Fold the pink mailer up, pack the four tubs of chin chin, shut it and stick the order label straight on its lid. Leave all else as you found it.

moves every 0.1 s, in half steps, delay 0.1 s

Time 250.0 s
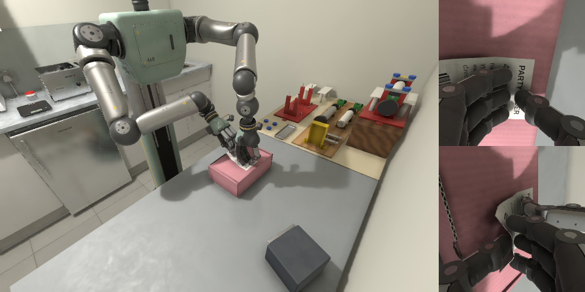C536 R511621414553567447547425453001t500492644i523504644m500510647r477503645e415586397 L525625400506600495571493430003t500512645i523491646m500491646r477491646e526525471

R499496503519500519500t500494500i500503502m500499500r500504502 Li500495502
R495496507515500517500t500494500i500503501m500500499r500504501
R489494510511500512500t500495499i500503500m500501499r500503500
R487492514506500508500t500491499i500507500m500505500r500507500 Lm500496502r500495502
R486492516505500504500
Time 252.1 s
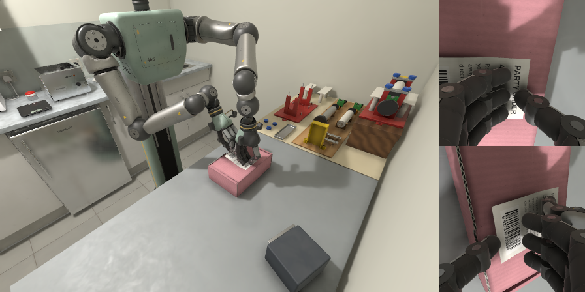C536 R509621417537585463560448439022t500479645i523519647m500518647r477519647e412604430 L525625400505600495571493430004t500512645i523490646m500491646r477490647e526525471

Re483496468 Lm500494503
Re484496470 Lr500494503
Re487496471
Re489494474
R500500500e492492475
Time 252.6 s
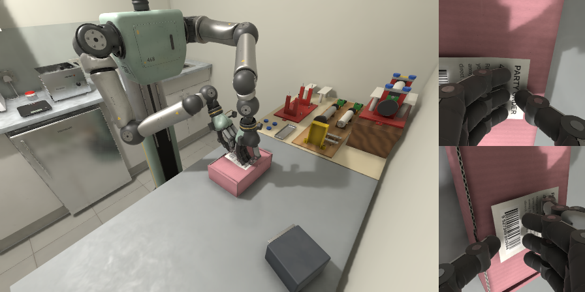C536 R509621417537585463560448439022t500479645i523519647m500518647r477519647e407603422 L525625400505600495571493430004t500512645i523490647m500491647r477490647e526525471

Re493492474 Li500496502m500493502
R498490501t500498500i500503500m500503500r500503500 L498512505
R496470505t500494500i500506500m500507500r500506500 L497496504
R495466507501500502500t500491500i500509500m500510500r500509500 L505482506
R496482505502500504500t500489500i500511500m500511500r500511500 L519474515499500498500i500500501m500499501
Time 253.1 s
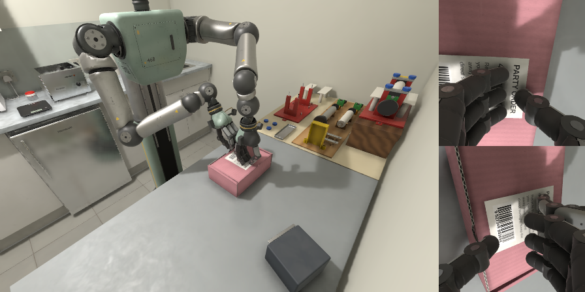C536 R509617417537586463560448439029t500476645i523522647m500522647r477523647e406602418 L525624400505600496571493430009t500512645i523487648m500485648r477487649e527525471

R498496501504500503500t500488500i500512500m500512500r500512500 L542476528i500503499m500504499r500502499
R500502500504500503500t500487500i500512500m500512500r500512500 L566490540i500503498m500505498r500505497
R502504499502500504500t500487500i500512500m500512500r500512500 L574502543m500505498
R503504496502500504500t500487500i500512500m500512500r500512500 L559510535i500501499
R501502497504500503500t500487500i500512500m500512500r500512500 L534516523
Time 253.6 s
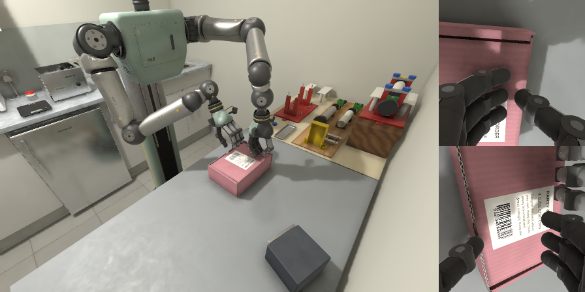C536 R509617417534588466562452438062t500460645i523539647m500540647r477540647e408603423 L540621408506600495571492430005t500512645i523490647m500489647r477489647e534522479

R499504498504500503500t500487500i500512500m500512500r500512500 L512518510
R498502496t500487500i500512500m500512500r500512500 L499518503
R498502496502500504500t500487499i500512499m500512499r500512499 L496518500
R501502497504500503500t500487499i500512499m500511499r500511499 L497518499
R504504498504500503500t500488500i500511500m500511500r500511500 Lm500499501
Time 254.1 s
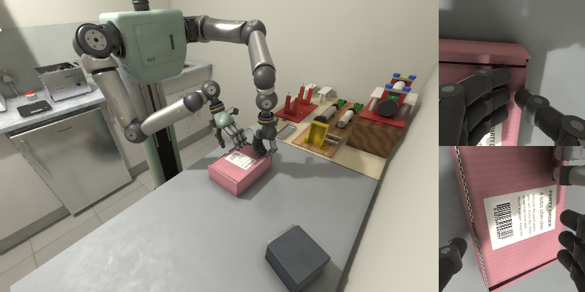C536 R509617416531590469563456437098t500442645i523557647m500558647r477558647e410603426 L543625410506600495571492430003t500512645i523491646m500491646r477491646e535524481

R504506495502500504500t500488500i500510500m500511500r500511500
R503506494502500504500t500488500i500510501m500508501r500511500 Lr500498502
R503504494504500503500i500508500m500507500 Li500498502m500497502
R503502496504500503500i500504500 Li500497502
R503502496504500503500r500501500 Lm500496502
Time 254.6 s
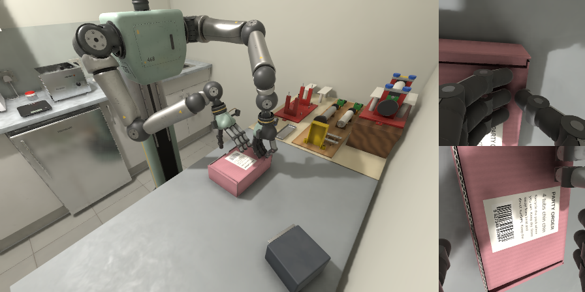C536 R510619415529591471565459435126t500426645i523574647m500573647r477574647e412603428 L543625410505600495571493430003t500512645i523491646m500492646r477491645e535524481

R502504495504500503500 Li500497502r500497502
R502504495504500503500 Lm500496502r500497503
R503502496502500504500 Lm500496503
R503502496502500504500 Li500496503m500495503r500497503
R502504495504500503500
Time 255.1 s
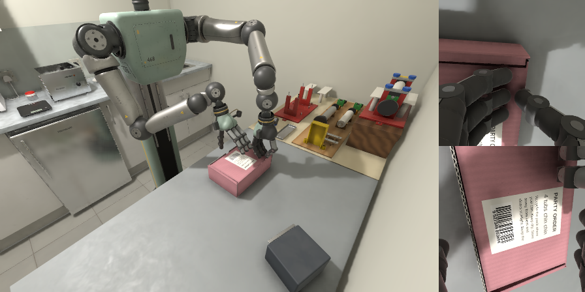C536 R511620414526593474566463435126t500424645i523574647m500574647r477574647e414603431 L543625410505600495571493430003t500512645i523491646m500491646r477491646e535524481

R500504496504500503500 Lr500496502
R501504497502500504500 L498518501502498499500i500496502m500495502
R503504496502500504500
R503502494504500503500
R502502495504500503500 Lm500495502
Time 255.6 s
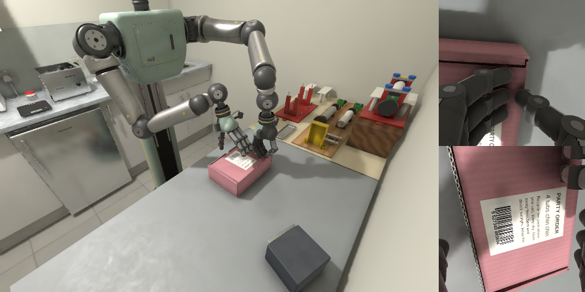C536 R511621413523594476567467434126t500424645i523574647m500574647r477574647e416603432 L543625410505600495572493431004t500512645i523491647m500491647r477490646e535524480

R501502497504498503500
R503504496504498503500
R503504496502500504500 Lm500494502
R503502496502500504500 Li500495501
R503502496504500503500e507496496
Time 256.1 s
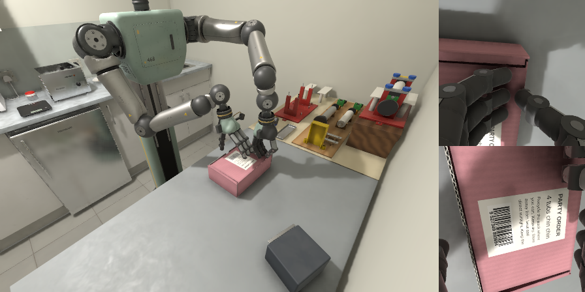C536 R512622412521596479568471433126t500424645i523574647m500574647r477574647e418602434 L543625410505600495572493431004t500512645i523491647m500491647r477490646e535524481

R502504495504500503500
R502504495502500504500 L496518502r500497503
R503502496502500504500
R503502496504500503500 Li500496502
R500504496504500503500
